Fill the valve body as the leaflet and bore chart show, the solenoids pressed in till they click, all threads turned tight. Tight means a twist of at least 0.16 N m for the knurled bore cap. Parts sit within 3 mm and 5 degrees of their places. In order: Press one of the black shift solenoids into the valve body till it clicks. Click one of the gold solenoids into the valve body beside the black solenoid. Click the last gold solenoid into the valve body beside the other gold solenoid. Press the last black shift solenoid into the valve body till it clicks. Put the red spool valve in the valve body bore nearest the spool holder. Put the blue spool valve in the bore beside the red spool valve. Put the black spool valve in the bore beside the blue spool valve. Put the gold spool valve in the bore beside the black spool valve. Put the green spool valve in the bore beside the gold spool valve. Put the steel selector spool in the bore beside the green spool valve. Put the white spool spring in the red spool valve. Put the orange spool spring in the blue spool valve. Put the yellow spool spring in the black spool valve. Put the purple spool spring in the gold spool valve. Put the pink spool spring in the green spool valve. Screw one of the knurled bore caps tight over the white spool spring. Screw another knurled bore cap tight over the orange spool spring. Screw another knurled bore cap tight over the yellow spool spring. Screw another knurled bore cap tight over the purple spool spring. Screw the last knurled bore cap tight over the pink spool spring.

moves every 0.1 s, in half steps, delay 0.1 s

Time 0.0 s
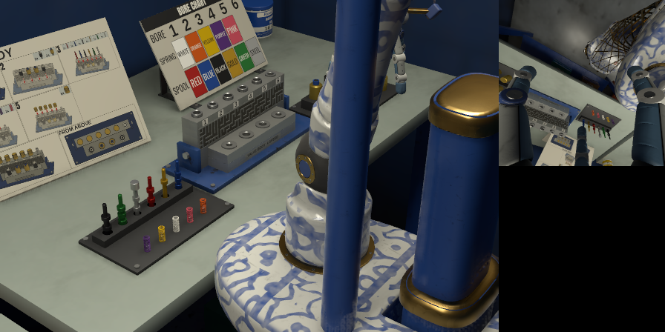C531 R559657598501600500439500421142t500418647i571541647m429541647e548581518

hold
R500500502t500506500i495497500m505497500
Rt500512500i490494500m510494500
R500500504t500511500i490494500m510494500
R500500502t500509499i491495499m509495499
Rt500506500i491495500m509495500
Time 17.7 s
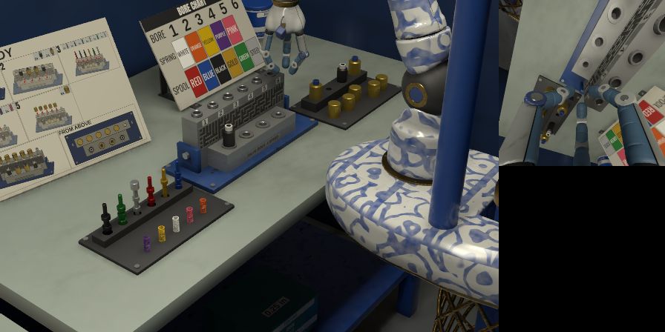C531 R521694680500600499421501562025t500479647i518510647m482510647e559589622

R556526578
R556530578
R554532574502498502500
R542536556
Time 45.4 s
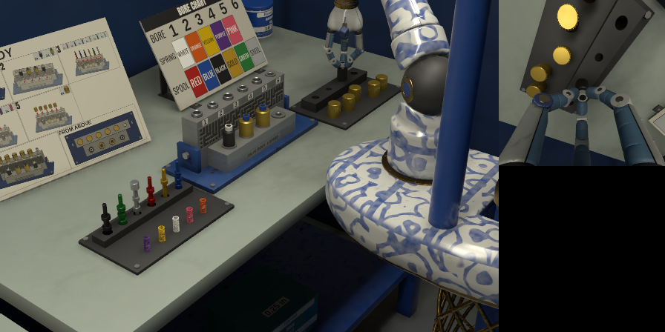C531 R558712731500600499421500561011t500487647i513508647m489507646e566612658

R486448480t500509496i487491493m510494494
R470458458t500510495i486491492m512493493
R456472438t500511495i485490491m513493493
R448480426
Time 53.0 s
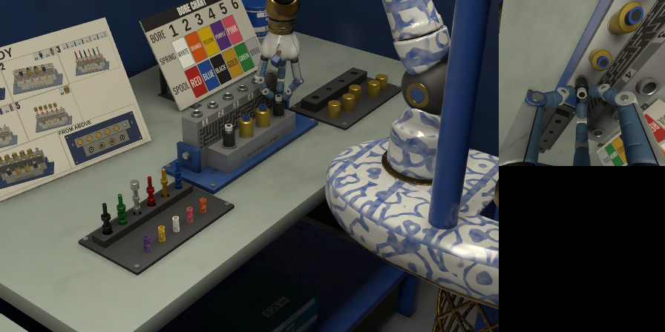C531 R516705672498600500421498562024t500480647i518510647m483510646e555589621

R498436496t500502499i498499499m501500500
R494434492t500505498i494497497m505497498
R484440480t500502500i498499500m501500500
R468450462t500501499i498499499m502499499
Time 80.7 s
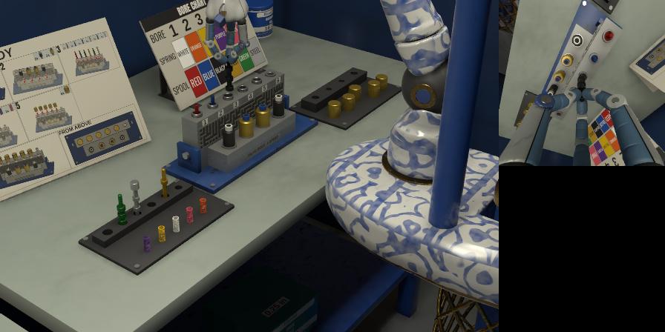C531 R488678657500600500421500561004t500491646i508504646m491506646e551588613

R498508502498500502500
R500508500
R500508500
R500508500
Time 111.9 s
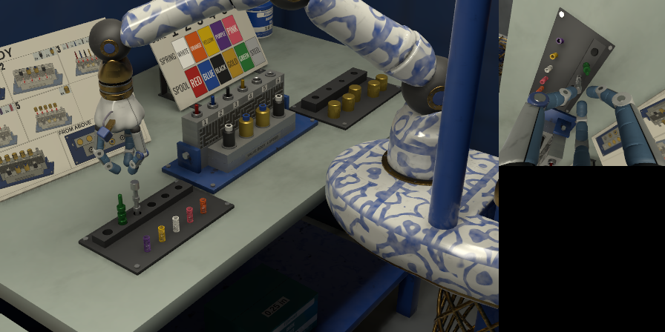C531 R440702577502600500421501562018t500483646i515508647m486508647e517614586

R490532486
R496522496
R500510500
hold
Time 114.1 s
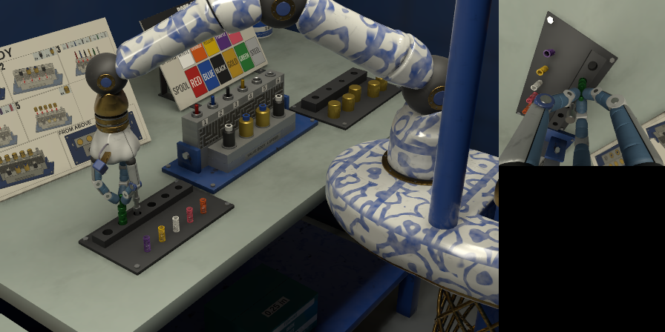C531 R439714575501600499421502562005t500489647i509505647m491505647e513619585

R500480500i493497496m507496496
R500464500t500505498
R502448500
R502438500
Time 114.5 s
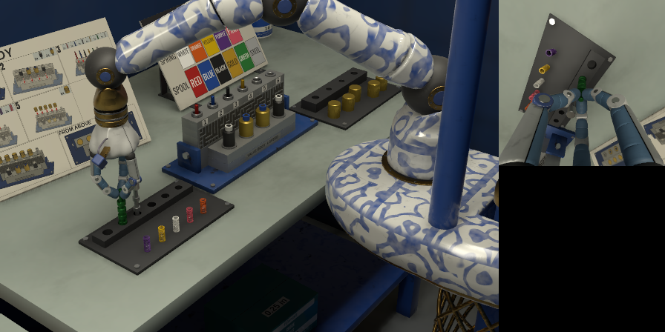C531 R439708575501600499421502562004t500489646i508504646m492505646e515616586

R504434504
R506434510
R514436522
R524440536
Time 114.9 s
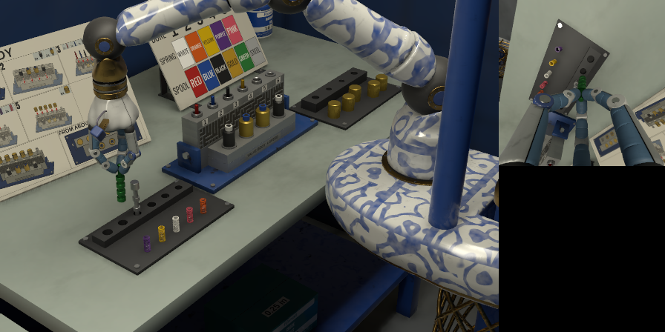C531 R440696576501600499421501561004t500489646i508504646m491505646e518612586

R534448550
R540456562
R544464570
R548472576
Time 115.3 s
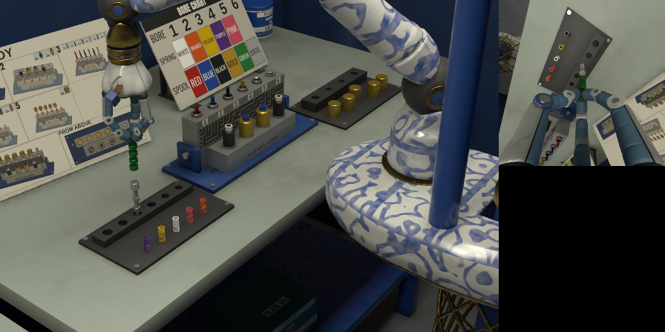C531 R446684586501600499421501561004t500489646i508504646m491505646e526603591

R552480582
R554484584
R556486586
R556488586
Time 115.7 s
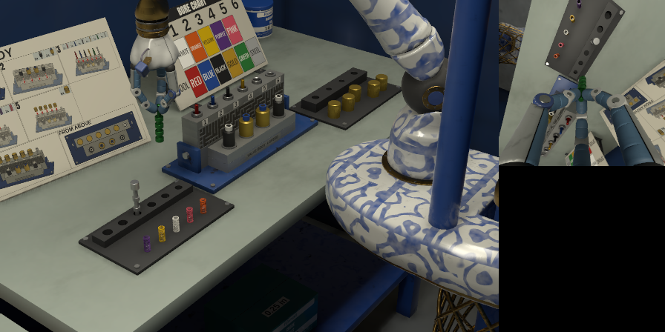C531 R458679604500600499421501561004t500489646i508504646m491505646e536595598

R554488586
R556488588
R556488588i494496497
R556488586
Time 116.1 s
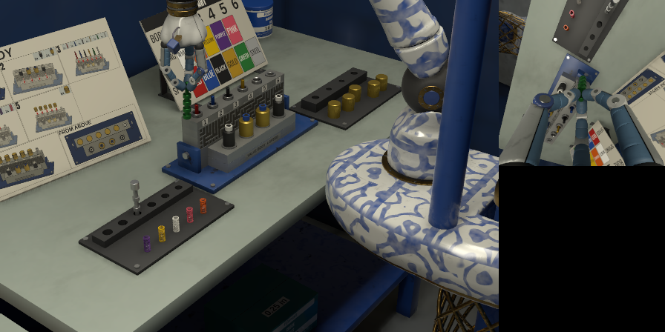C531 R471676626501600499421501561004t500489646i508504646m491505646e547589605

R554488584
R556488586
R554488586
R556488586
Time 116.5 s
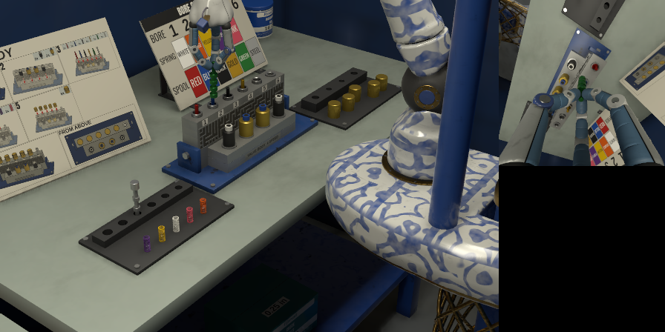C531 R484673645500600499421501561004t500489646i508504646m492505646e553587609

R556488588502500500500
R556488588
R556494586
R552502582
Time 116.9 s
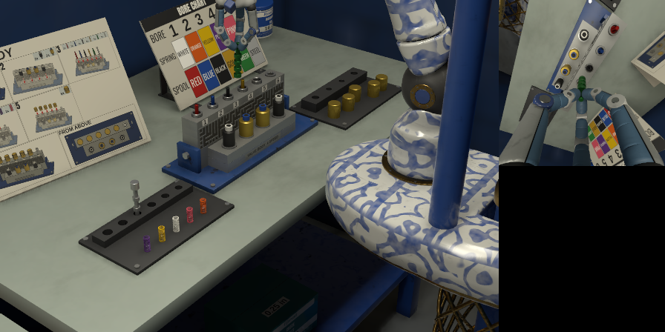C531 R494671662500600499421501561004t500489646i508504646m492505646e556587613

R540518564
R526532542
R512528518
R504520504
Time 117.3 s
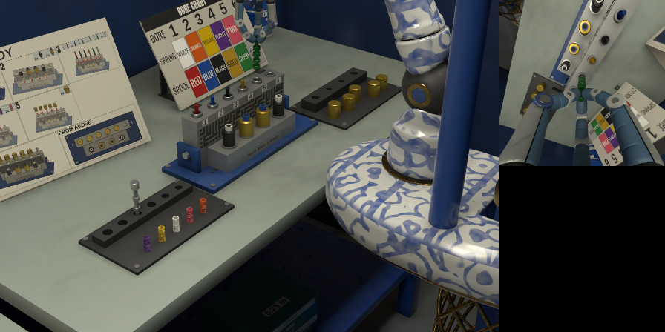C531 R504676677500600499421501561004t500489646i508504646m492505646e555589619

R500510500
hold
Rm506495497
hold
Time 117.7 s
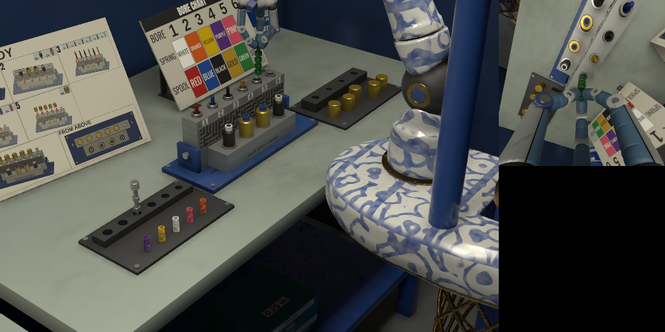C531 R504678677500600499421501561004t500489646i508504646m492505646e555589619

hold
hold
hold
R498502500
R496506502502500498500
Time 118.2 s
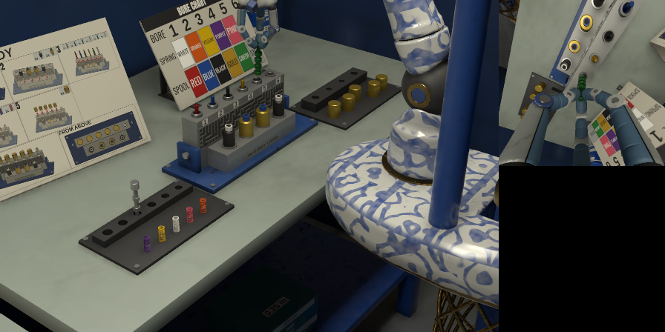C531 R504678677500600500421501561004t500489646i508504646m491504647e555589619

R496508502502500496500
R496508502
R498508502
R500508500
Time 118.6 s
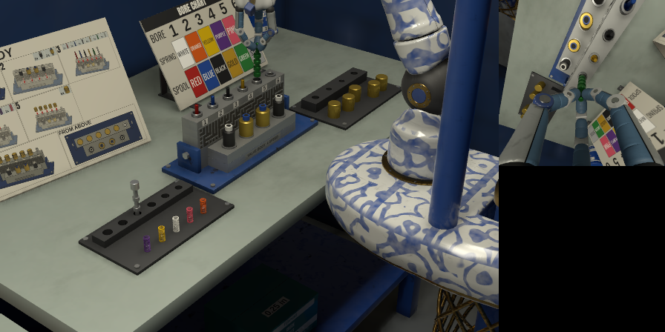C531 R503680678502600500421502561004t500489646i508504646m491504647e553590620

R500510500
R500510500
R500508500
R502508500
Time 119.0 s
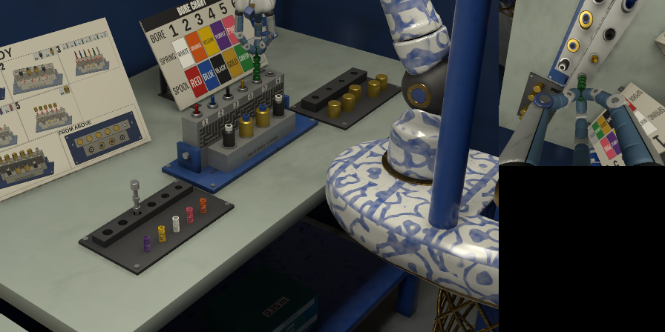C531 R503682678502600500421502561004t500489646i508504646m491504647e553590620

R502506500
R500502500
hold
hold
R500514500e490504498
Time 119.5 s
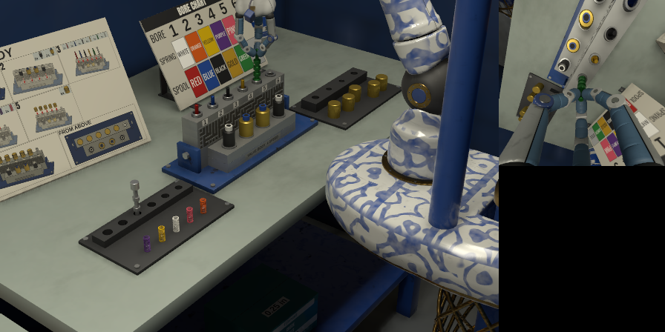C531 R503683678502600500421501561004t500489646i508504646m491504647e553590621

R500530500
R500540500
R500540500
R500540500
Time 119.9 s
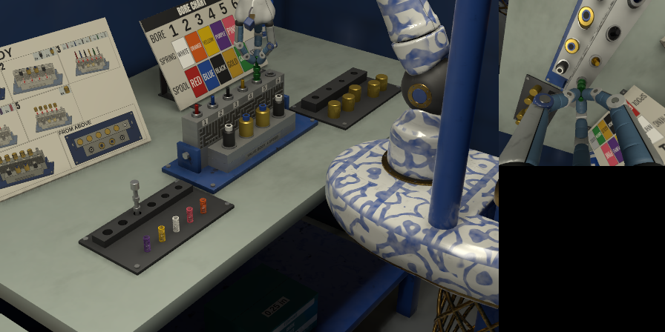C531 R503690678502600500421502561004t500489646i508504646m491504647e550592622

R500536500
R500524500
R500514500t500504498i495497498m505497497
Rt500501499i498499499m502499499
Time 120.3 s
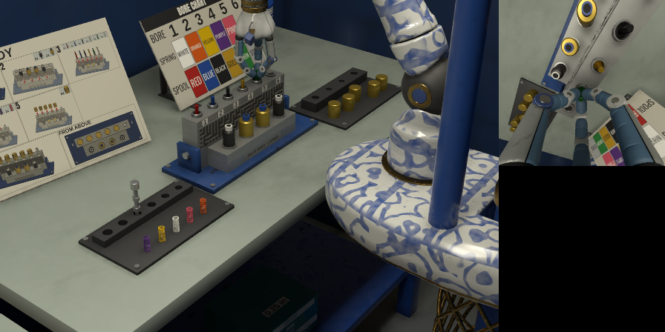C531 R503696678502600500421502561004t500489646i508504646m491504647e548593623

Rt500499500i501500500m499500500
Rt500499500i501501500m499501500
Rt500498500i502501500m498501500
Rt500498500i502501500m498501500
Rt500498500i502501500m498501500
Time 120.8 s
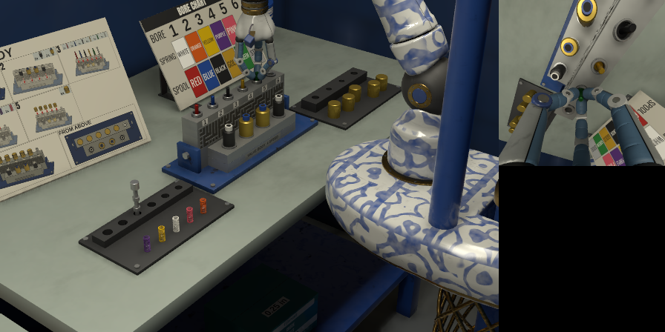C531 R503697678502600500421501561010t500486646i511505646m489506647e548594623

Ri503502500m497502500
R500500500
Ri502502500
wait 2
R500482500t500494500i505503500m495503500
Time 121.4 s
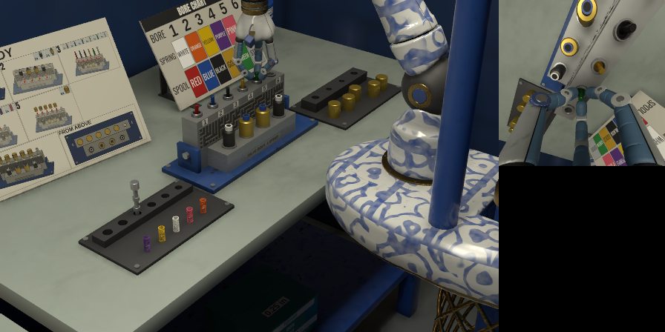C531 R503697678502600500421501561014t500485646i513507646m486507647e548594623

R500462496t500493500i506503500m495504500
R492454482i505503500m495503500
R480454466
R464468444
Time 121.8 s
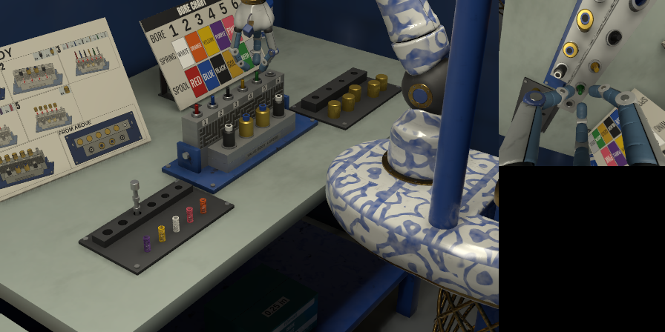C531 R501688674502600501421501561027t500478646i519511646m481511647e551591619

R454486426
R448500416
R446506412498500500500
R446508412
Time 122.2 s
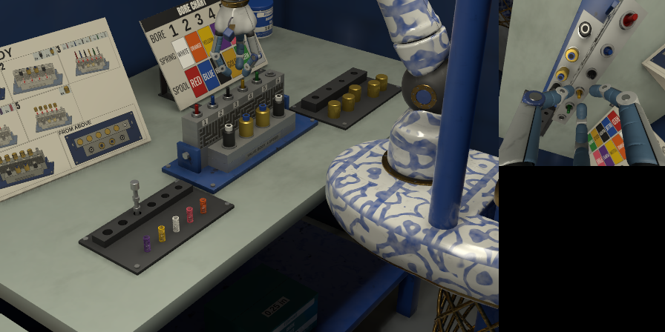C531 R490687656502600501421502561028t500478646i519511646m481511647e549589612

R446508412
R446508412
R444508410
R446506412498500502500
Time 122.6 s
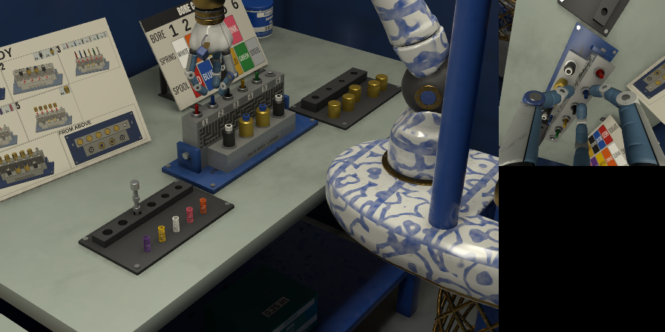C531 R478689636503600500421502561028t500478646i519511646m481511647e544591607

R446506412
R446508412
R446508412
R446506412
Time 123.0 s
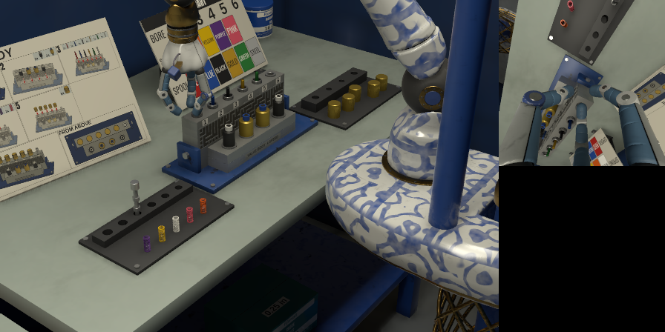C531 R467690619502600500421502561028t500478646i519511646m481511647e539593603

R446508410
R446510412
R446512412
R446522414
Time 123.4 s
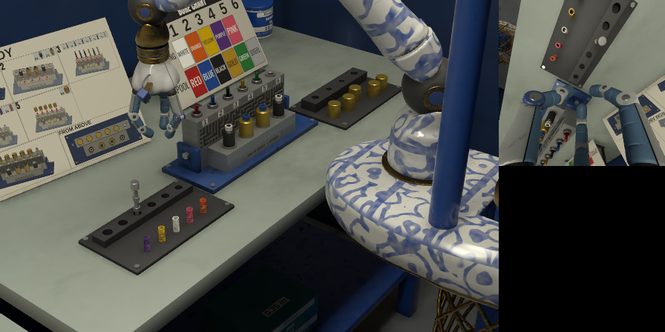C531 R454692596502600500421502561028t500478646i519511646m481511647e529600594

R452532420498500502500
R464544444
R480548468
R490538486
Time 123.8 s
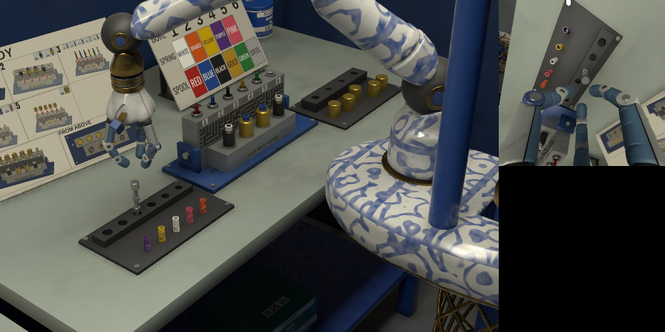C531 R446700584502600499421502562028t500478646i519511646m481511647e522607590

R498522496
R500510502
hold
hold
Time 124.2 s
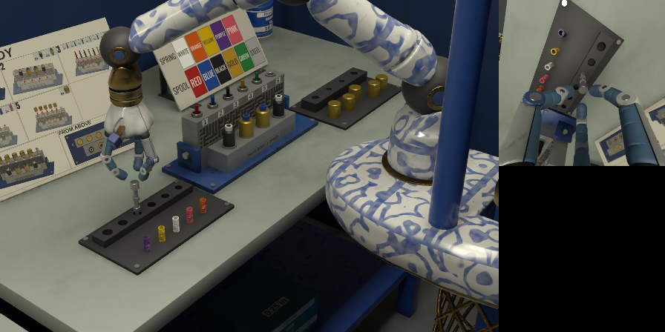C531 R445705583502600499421502562028t500478646i519511646m481511647e520610589

R502500500
hold
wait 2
R500510500
R500520498
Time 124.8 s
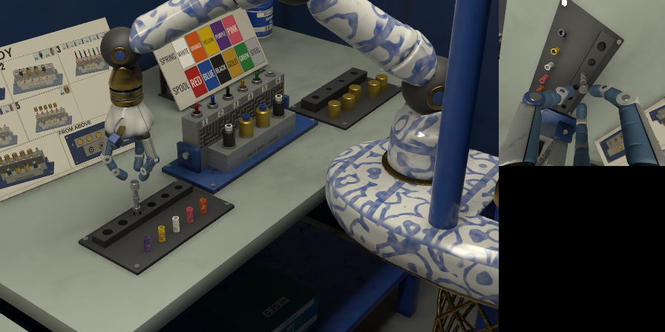C531 R445705583502600499421502562028t500478646i519511646m481511647e520610589

R500524498
R500522500
R500516502
R500510500t500502500i498499500m503499500
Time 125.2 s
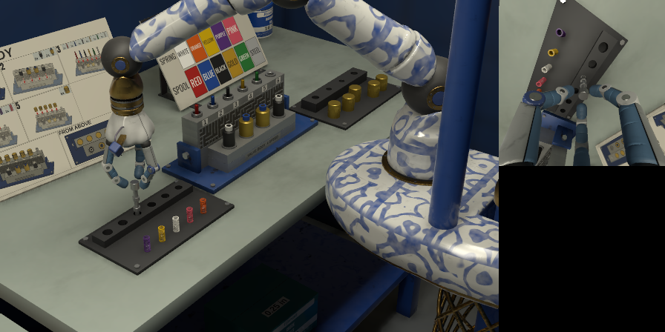C531 R445710583502600499421502562028t500478646i519511646m481511647e518612589

R500506500t500504500i496498500m505498500
R500504500
Rt500504500i496498500m505497500
Rt500504501i496498500m505497500
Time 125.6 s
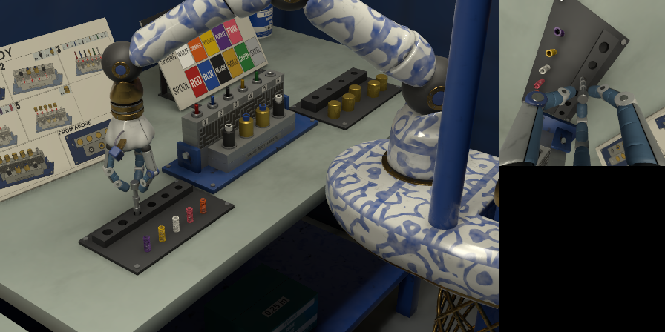C531 R445711583502600499421502562021t500481646i516509647m484509647e518612589

Rt500504501i496498500m505497500
Rt500505500i496497500m505497500
Rt500502498i497498498m503498498
Rt500505497i493496496m507496495
